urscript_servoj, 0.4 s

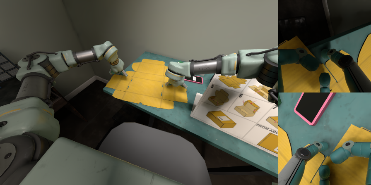R joints 105 13 -119 98 -146 89 70, 620 -83 13, 61 -22 -76, -79 -4 -62, 10, tips 0 0 147, 16 10 108, -17 9 108. L joints 88 53 -88 100 -138 87 28, 603 318 13, 45 3 -89, 89 6 45, 10, tips 0 1 147, 16 -9 108, -17 -9 108. Torso joints 249. Base. Head 17 49. Camera 99 24 442, 63 19 -75, 30 -96 0
servoj([1.8315, 0.2227, -2.0766, 1.7081, -2.5404, 1.5619, 1.2197]) # right
rq_move(237) # right
set_thumb([0.000, 0.000, 0.147]) # right
set_index([0.016, 0.010, 0.108]) # right
set_middle([-0.017, 0.009, 0.108]) # right
servoj([1.5347, 0.9323, -1.5430, 1.7516, -2.4145, 1.5266, 0.4911]) # left
rq_move(237) # left
set_thumb([0.000, 0.001, 0.147]) # left
set_index([0.016, -0.009, 0.108]) # left
set_middle([-0.017, -0.009, 0.108]) # left
set_torso([0.249])
set_base([0.000, 0.000, 0.0000])
set_head([0.2996, 0.8511])

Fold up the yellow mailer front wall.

servoj([1.8480, 0.1994, -2.0912, 1.7492, -2.5329, 1.5782, 1.2665]) # right
rq_move(238) # right
set_middle([-0.017, 0.009, 0.109]) # right
servoj([1.5468, 0.9361, -1.5522, 1.7915, -2.3959, 1.5751, 0.4984]) # left
rq_move(238) # left
set_thumb([0.000, 0.000, 0.147]) # left
set_base([0.000, 0.000, 0.0003])
